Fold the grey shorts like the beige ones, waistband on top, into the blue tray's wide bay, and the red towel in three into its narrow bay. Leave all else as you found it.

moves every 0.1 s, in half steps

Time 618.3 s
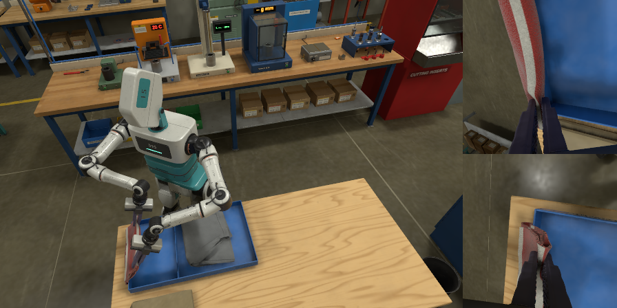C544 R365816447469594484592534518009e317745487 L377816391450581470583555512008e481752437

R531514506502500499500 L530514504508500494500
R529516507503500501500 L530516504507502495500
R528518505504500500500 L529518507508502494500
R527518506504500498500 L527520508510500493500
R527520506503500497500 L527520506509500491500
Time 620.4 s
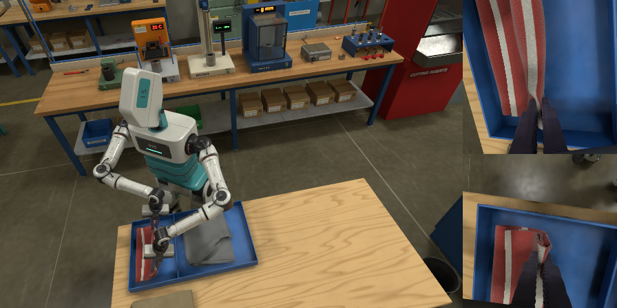C544 R384833450474596492594527520009e332756483 L395833395468594489592533519008e482754437

R515516504502498495500 L515518504506500489500e487492495
R515516504503500497500 L515518504506500489500e484494494
R515516504505500496500 L514514502504500489500
R514518502504500494500 L517516503504500489500
R514516502 L514516502504500489500
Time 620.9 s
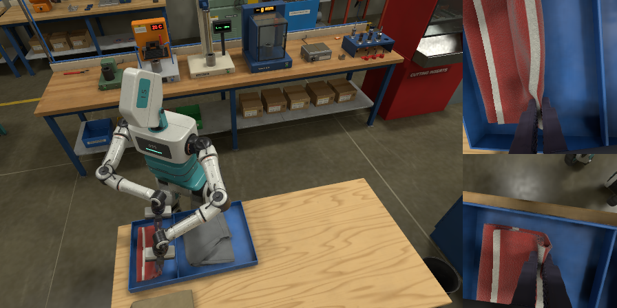C544 R388837451478597495595522520009e334759484 L400837396477597493595524520008e478754436

R508510503501498497500 L508512503503500492500
R503504503501498497500
hold
L502500499
R502502499500502500510 L502500499500500500505
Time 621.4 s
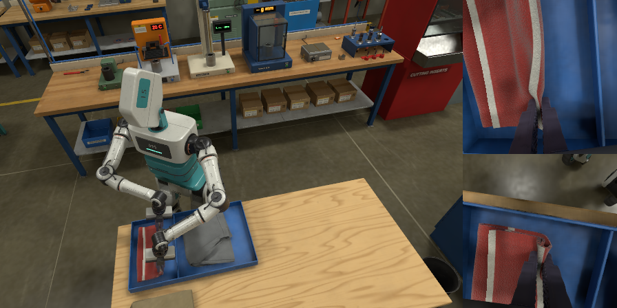C544 R389838452479598495595521521009e334760484 L401838396480598495596520520008e477754436

R502500499501502497500 L502500499501500497500
R504500500501500493500 L504502500502500495511
R507500501502500490500 L506500499503500492500
R507500501503500492511 L505498502501500493509
R504498500501500493500 L505498502501500493500
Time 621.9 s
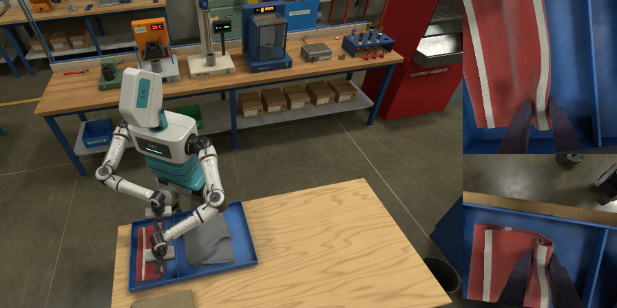C544 R390838452484599497597516521028e333760484 L402838396484599496597516521028e476753435

R504498500501500493510 L504498500501500493510
R506498499501500493500 L504498500501500493500
R506500499501500493509 L505498502501500493509
R507500501501500493500 L507498501502500495500
R505498502501500493509 L506498499502500495509
